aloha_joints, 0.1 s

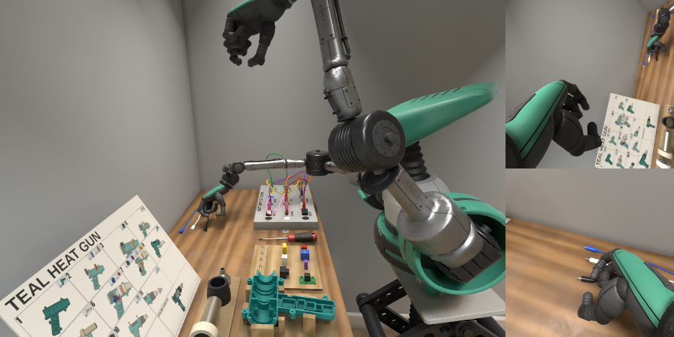R joints 101 55 -88 71 104 -52 25, 676 -273 45, -6 50 -86, 99 -4 -10, 14, tips 17 25 105, 18 65 106, 6 44 73, -10 40 65, -21 39 59. L joints 145 9 -35 44 58 -116 -17, 479 134 568, 34 20 -92, -72 68 -13, 13, tips 17 -27 107, 17 -66 107, 6 -44 75, -10 -40 66, -21 -39 59. Torso joints 182. Base. Camera 403 765 536, 10 -96 -27, -99 -9 -5
[2.529, 0.164, -0.607, 0.771, 1.008, -2.016, -0.298, 0.13, 0.017, -0.027, 0.107, 0.017, -0.066, 0.107, 0.006, -0.044, 0.075, -0.010, -0.040, 0.066, -0.021, -0.039, 0.059, 1.758, 0.958, -1.532, 1.244, 1.819, -0.906, 0.436, 0.15, 0.017, 0.025, 0.105, 0.018, 0.065, 0.106, 0.006, 0.044, 0.073, -0.010, 0.040, 0.065, -0.021, 0.039, 0.059, 0.182, 0.000, 0.000, 0.000]

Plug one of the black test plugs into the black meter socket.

[2.529, 0.164, -0.607, 0.771, 1.008, -2.016, -0.298, 0.13, 0.017, -0.027, 0.107, 0.017, -0.067, 0.107, 0.006, -0.043, 0.075, -0.010, -0.040, 0.066, -0.021, -0.039, 0.059, 1.754, 0.963, -1.530, 1.259, 1.803, -0.874, 0.439, 0.10, 0.018, 0.030, 0.104, 0.019, 0.061, 0.105, 0.005, 0.044, 0.075, -0.010, 0.041, 0.065, -0.020, 0.039, 0.059, 0.182, 0.000, 0.000, 0.000]
